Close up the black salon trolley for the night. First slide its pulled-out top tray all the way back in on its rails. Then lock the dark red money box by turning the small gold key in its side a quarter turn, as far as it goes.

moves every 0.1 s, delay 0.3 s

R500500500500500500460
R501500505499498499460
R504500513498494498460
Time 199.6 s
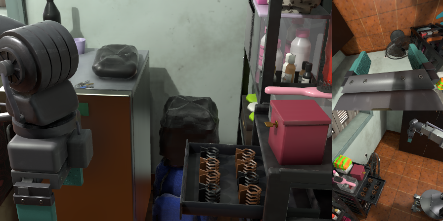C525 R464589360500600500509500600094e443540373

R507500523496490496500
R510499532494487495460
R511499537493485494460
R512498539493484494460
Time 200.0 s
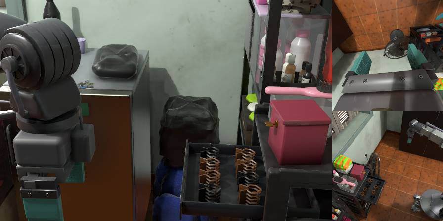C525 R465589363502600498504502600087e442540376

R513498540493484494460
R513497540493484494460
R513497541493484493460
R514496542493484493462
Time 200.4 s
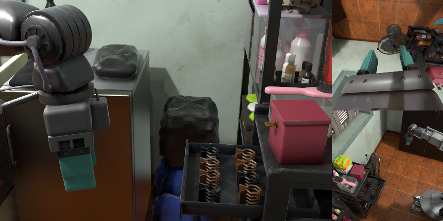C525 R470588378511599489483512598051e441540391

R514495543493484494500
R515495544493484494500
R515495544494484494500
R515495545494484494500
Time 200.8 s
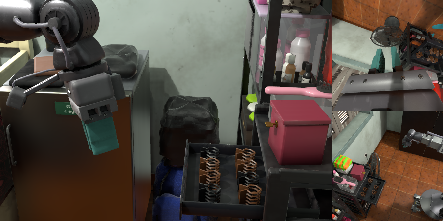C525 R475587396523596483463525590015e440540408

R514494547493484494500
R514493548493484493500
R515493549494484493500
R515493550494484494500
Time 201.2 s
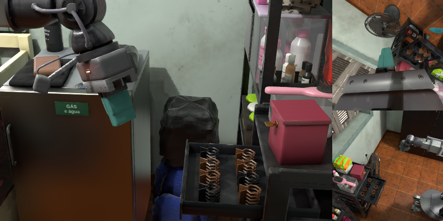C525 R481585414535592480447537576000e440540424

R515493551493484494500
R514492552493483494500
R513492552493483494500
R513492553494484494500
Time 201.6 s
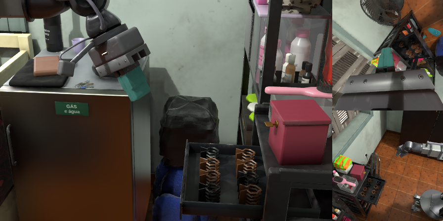C525 R487582434547586480435549558000e439540440

R513492555494484494500
R513492556493484494500
R512492556493484494500
R512492557494484494500
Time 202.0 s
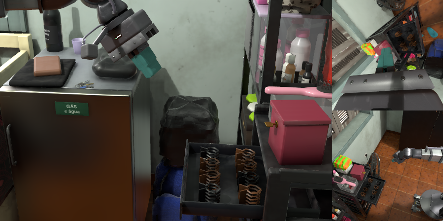C525 R493579456558580484429560537000e440540456

R510493550495486495500
R507494538496489496500
R504496523497493497500
hold
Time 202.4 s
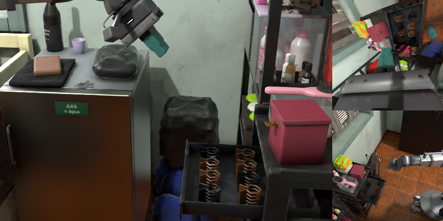C525 R497576479568573490428568515000e441540473

hold
R500500500
hold
hold
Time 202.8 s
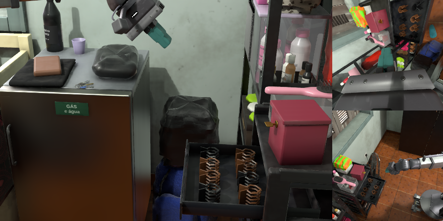C525 R499574487571570493430571506000e441540481

R500502500
R500505500e501505499
R500509500e501509499
R500513500e501513499
R500517500e501517499
R500520500e501520500
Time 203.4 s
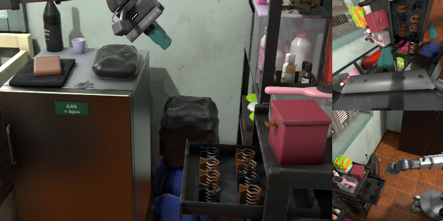C525 R499576487571571494430571506000e441541480

R500523500e501522500
R500526500e502523500
R500529500e503524500
R500530500e503523500
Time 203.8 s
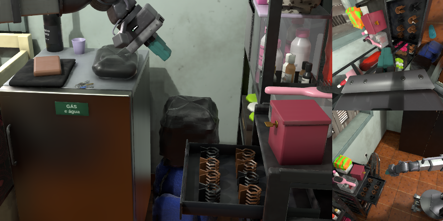C525 R499583487571571493430571506000e441547480

R500529500e502523500
R500528500e501523500
R500527500e501523500
R500528500e501523500
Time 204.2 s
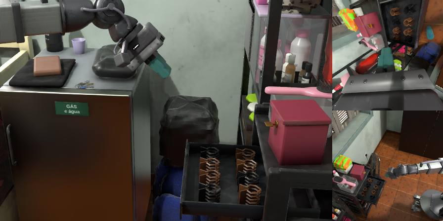C525 R499594487569572494428570506000e442557480

R500528500e501523500
R500528500e501523500
R500528500e501524500
R500528500e501523500
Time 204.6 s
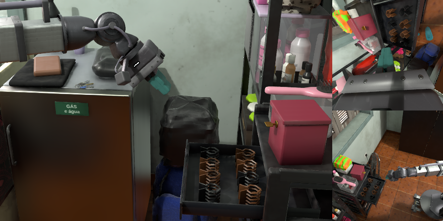C525 R499604487569572494428569506000e442567480

R500528500e501523500
R500528500e501523500
R500526500e500523500
R500527500e500524500
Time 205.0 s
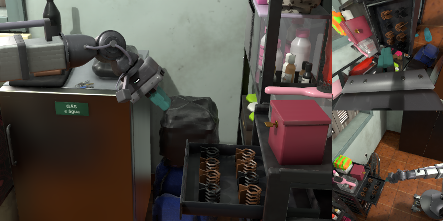C525 R499614487569572494428569506000e442577480

R500528501e501523500
R500528501e501523500
R500528500e501523500
R500528500e501523499
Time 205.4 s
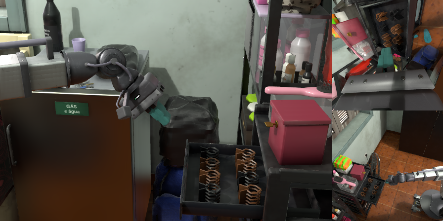C525 R499623487569572494429570506000e442587480

R500528500e501523499
R500527500e500523499
R500528500e501523499
R500527500500500498500e501523499
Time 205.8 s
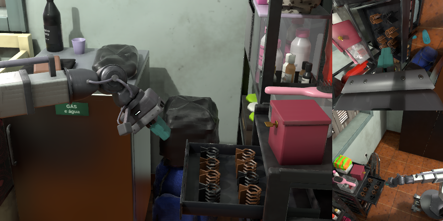C525 R499634487569572494428569506000e442597480

R500528500e501523499
R500527500e501523500
R500527500e500523500
R500527500e500523500
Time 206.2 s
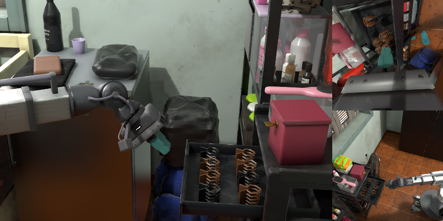C525 R499644487569572494428569506000e442607480

R500528500e501523500
R500528500e501523500
R500527500e500523500
R500525500e499523500
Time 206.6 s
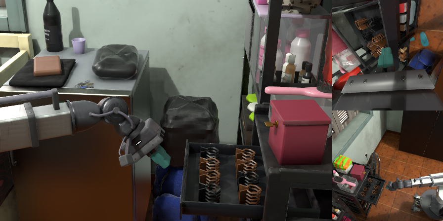C525 R499654487569572494428570506000e442617480

R500522500e498523500
R500518500e498519500
R500512500e499513500
R500507500e500507500
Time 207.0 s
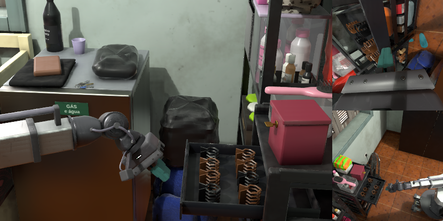C525 R499663487570571494429570506000e442627480

R500504500e500504500
hold
hold
R501500500
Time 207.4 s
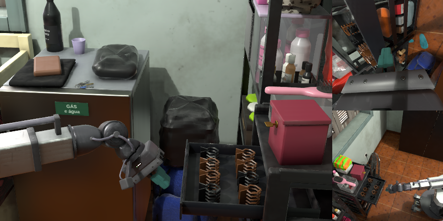C525 R499668487571571494430571506000e441633480

R509500499
R517500498
R522500498
R523500498
R526500498
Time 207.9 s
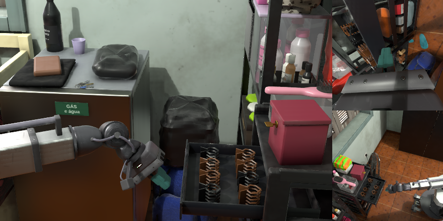C525 R500668487570571494430571506000e443634480

R530500498
R537500497
R542500496
R546500496
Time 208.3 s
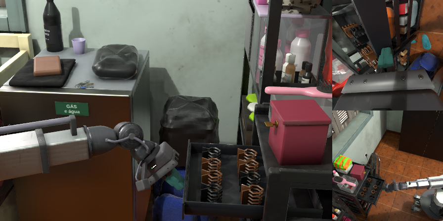C525 R510668486570571494429571506000e452634480

R545499496
R545499496
R544499496
R538500497
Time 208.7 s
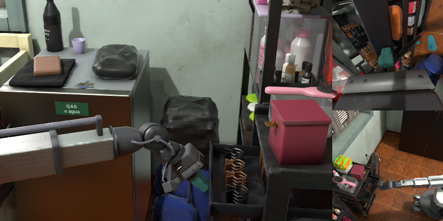C525 R526668485570571494429571506000e468634480

R530500497
R522499498
R517499499
R512499499
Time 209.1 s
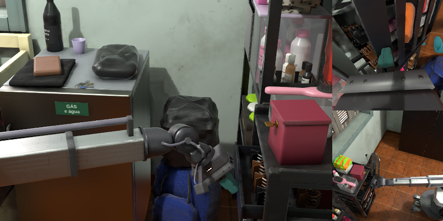C525 R544668483570571494429571506000e485634479

R508500499
R504500500
R503500500
hold
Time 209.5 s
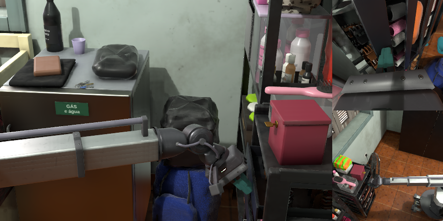C525 R551668483570571494430571506000e493634479

hold
R497492494499502494500
R492484488498504488524
R490477484497506484500
R491475486497505482500
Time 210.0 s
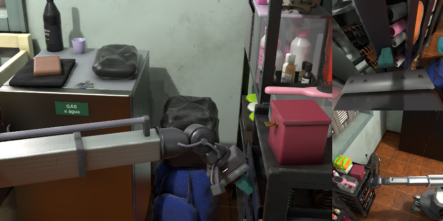C525 R552668482571570493430571506000e493634479

R492474488497504481500
R493471489498502480500
R495470492498500480500
R497468494498498480500
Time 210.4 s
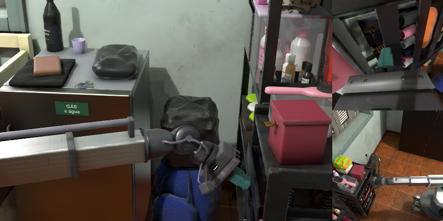C525 R548659477584553486448585508000e484634477

R498469498499496481500
R499469501499494481500
R500470504499492483500
R502473507498489484500
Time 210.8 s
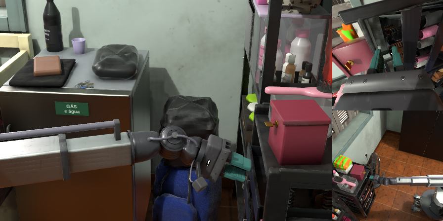C525 R547648474595528485472596505024e477634475

R503478510498488487500
R502485510498489491500
R501491507499493495500
hold
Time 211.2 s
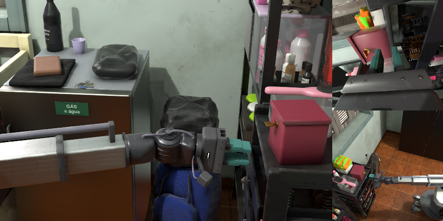C525 R547637475600506497494600502024e474634471

hold
hold
hold
R500495500e500494499
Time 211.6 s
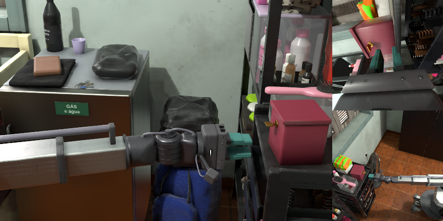C525 R548634478600500505500600500024e475634470

R500486500e500486499
R500477500e500479499
R500473500e500476499
R500474500e500476499
R500477500e500477499
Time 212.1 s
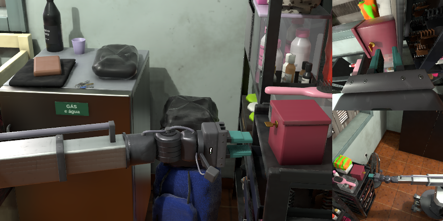C525 R548631478600500505500600500024e475632469

R500484500e500483499
hold
hold
hold
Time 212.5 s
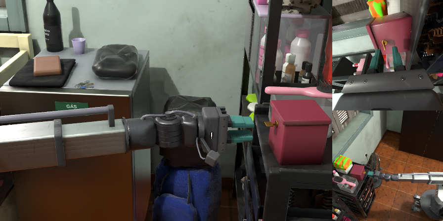C525 R548621478600500505500600500024e475621469

hold
R510500501
R520500502
R525500502
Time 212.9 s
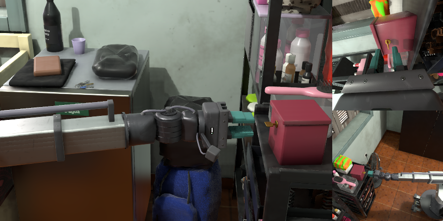C525 R548620478600500505500600500024e475620469

R522500501
R518500501
R512500501500500500494
R507500500
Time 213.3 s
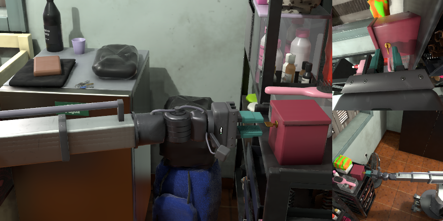C525 R554620478600500505500600500024e481620470

hold
R501500500
R500500500500500500494
hold
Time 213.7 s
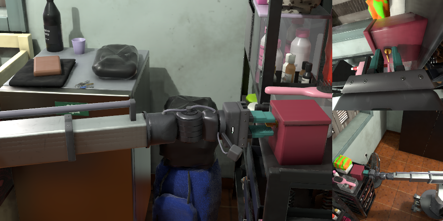C525 R560620479600500505500600500024e487620471

R500500500500500500496
hold
R500500500500500500497
hold
